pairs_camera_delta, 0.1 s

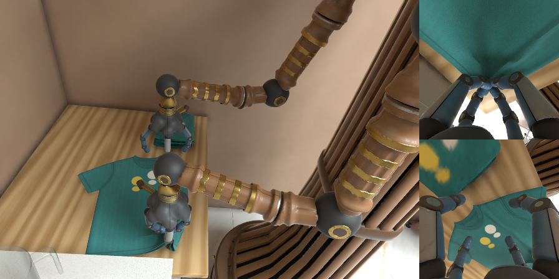R -173 36 1090, -12 76 64, 15 65 -75, 136, tips 0 -82 179, 71 0 179, 0 74 179, -74 0 179. L -133 290 857, -12 76 63, -18 -64 74, 5, tips 0 13 174, 5 2 169, 3 -11 173, -12 -1 174. Camera 827, 12 -77 -63

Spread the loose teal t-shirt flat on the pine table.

R: position x=+1 y=+5 z=+3 rotation rx=-0.1 ry=+0.4 rz=+0.1 grip=-18 thumb thumb_x=+0 thumb_y=+9 thumb_z=+0 index index_x=-12 index_y=+0 index_z=+0 middle middle_x=+0 middle_y=-11 middle_z=+0 ring ring_x=+12 ring_y=+0 ring_z=+0 | L: position x=+0 y=+0 z=+0 grip=-5 thumb thumb_x=+0 thumb_y=-19 thumb_z=-13 index index_x=-19 index_y=-1 index_z=-14 middle middle_x=-3 middle_y=+26 middle_z=-19 ring ring_x=+28 ring_y=+0 ring_z=-20
